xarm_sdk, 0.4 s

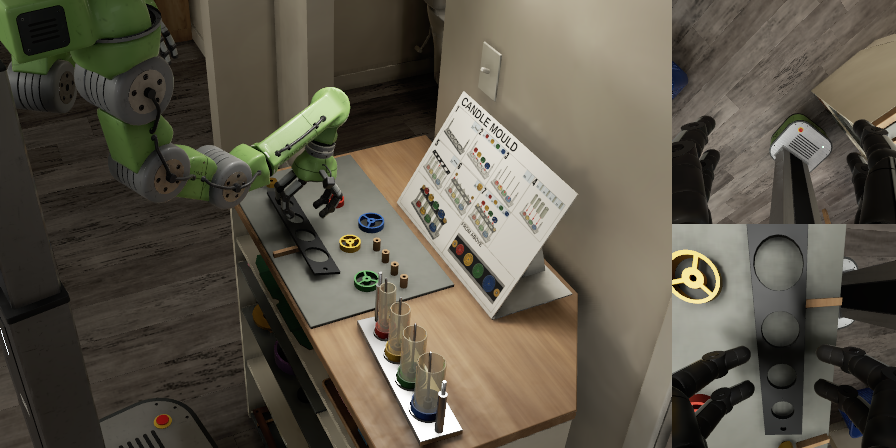R 476 -62 65, -24 5 -97, -95 19 25, 58, tips 19 -37 137, 18 37 137, -18 37 137, -18 -37 137. L 362 479 249, 0 0 -100, 61 -79 0, 126, tips 18 74 147, 18 -74 147, -18 -74 147, -18 74 147. Base. Camera -302 -1359 1200, 44 66 -61, 83 -55 0
right.set_servo_cartesian([476.1, -62.3, 65.3, 165.8, 0.2, -101.3])
right.set_gripper_position(389)
right.move_thumb(18.6, -37.0, 137.4)
right.move_index(18.4, 36.7, 137.4)
right.move_middle(-18.4, 36.6, 137.4)
right.move_ring(-18.4, -37.0, 137.5)
left.set_servo_cartesian([362.3, 479.3, 249.1, -179.9, 0.2, 37.7])
left.set_gripper_position(850)
left.move_thumb(18.4, 74.0, 146.6)
left.move_index(18.4, -74.1, 146.5)
left.move_middle(-18.4, -74.1, 146.5)
left.move_ring(-18.4, 74.1, 146.5)
base.move(0.0, 0.0, 0.0)

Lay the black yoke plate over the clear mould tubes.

right.set_servo_cartesian([470.6, -63.2, 30.6, 165.3, 0.3, -101.3])
right.move_thumb(18.6, -37.3, 137.8)
right.move_index(18.4, 37.0, 137.5)
right.move_middle(-18.4, 36.8, 137.4)
right.move_ring(-18.4, -36.9, 137.6)
left.set_servo_cartesian([363.0, 479.6, 248.7, -179.9, 0.3, 37.7])
base.move(0.0, -0.1, 0.0)
